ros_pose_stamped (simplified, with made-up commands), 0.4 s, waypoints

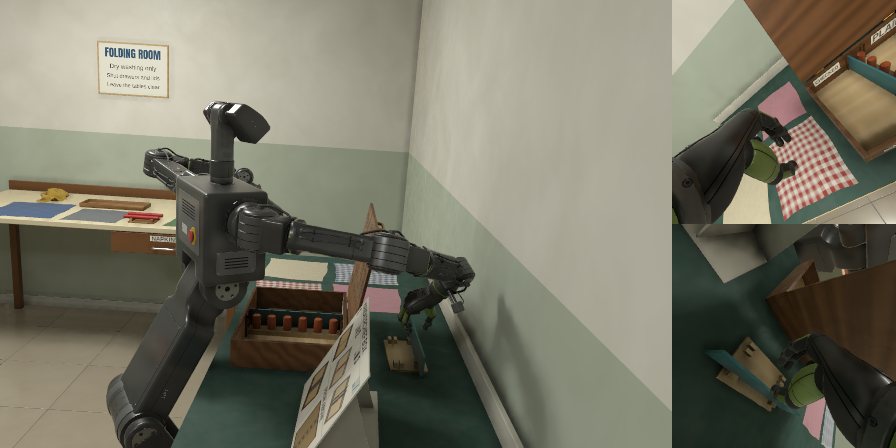R 512 -277 130, 31 34 -89, -86 50 -11, 30, tips 15 24 125, 24 69 125, 6 69 125, -10 40 66, -21 39 60. L 334 377 250, -1 -1 -100, -85 52 0, 30, tips 15 -25 125, 23 -69 126, 6 -70 126, -10 -41 66, -21 -39 60. Base. Camera -485 -1489 777, 49 84 -23, 87 -49 6
right_pose: {position: {x: 0.5118, y: -0.2771, z: 0.1302}, orientation: {x: -0.494, y: 0.837, z: 0.068, w: 0.223}}
right_gripper: {position: 0.0298}
right_thumb: {thumb_x: 0.0147, thumb_y: 0.0244, thumb_z: 0.1247}
right_index: {index_x: 0.0236, index_y: 0.0694, index_z: 0.1252}
right_middle: {middle_x: 0.0065, middle_y: 0.0690, middle_z: 0.1253}
right_ring: {ring_x: -0.0096, ring_y: 0.0401, ring_z: 0.0661}
right_little: {little_x: -0.0213, little_y: 0.0392, little_z: 0.0597}
left_pose: {position: {x: 0.3340, y: 0.3768, z: 0.2499}, orientation: {x: 0.490, y: -0.872, z: 0.001, w: 0.006}}
left_gripper: {position: 0.0298}
left_thumb: {thumb_x: 0.0150, thumb_y: -0.0246, thumb_z: 0.1246}
left_index: {index_x: 0.0232, index_y: -0.0690, index_z: 0.1259}
left_middle: {middle_x: 0.0064, middle_y: -0.0697, middle_z: 0.1256}
left_ring: {ring_x: -0.0097, ring_y: -0.0406, ring_z: 0.0657}
left_little: {little_x: -0.0214, little_y: -0.0388, little_z: 0.0597}
base: {forward: 0.0000, left: 0.0000, turn_left: 0.000}

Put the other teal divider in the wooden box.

right_pose: {position: {x: 0.5465, y: -0.2413, z: 0.0784}, orientation: {x: -0.504, y: 0.827, z: 0.071, w: 0.239}}
right_gripper: {position: 0.0300}
right_thumb: {thumb_x: 0.0146, thumb_y: 0.0241, thumb_z: 0.1247}
right_index: {index_x: 0.0236, index_y: 0.0696, index_z: 0.1251}
right_middle: {middle_x: 0.0064, middle_y: 0.0692, middle_z: 0.1253}
right_ring: {ring_x: -0.0097, ring_y: 0.0401, ring_z: 0.0656}
right_little: {little_x: -0.0211, little_y: 0.0392, little_z: 0.0597}
left_pose: {position: {x: 0.3331, y: 0.3763, z: 0.2497}, orientation: {x: 0.489, y: -0.872, z: 0.001, w: 0.006}}
left_gripper: {position: 0.0303}
left_thumb: {thumb_x: 0.0149, thumb_y: -0.0243, thumb_z: 0.1248}
left_index: {index_x: 0.0233, index_y: -0.0697, index_z: 0.1254}
left_ring: {ring_x: -0.0097, ring_y: -0.0406, ring_z: 0.0654}
left_little: {little_x: -0.0211, little_y: -0.0393, little_z: 0.0593}
base: {forward: -0.0006, left: -0.0001, turn_left: 0.000}
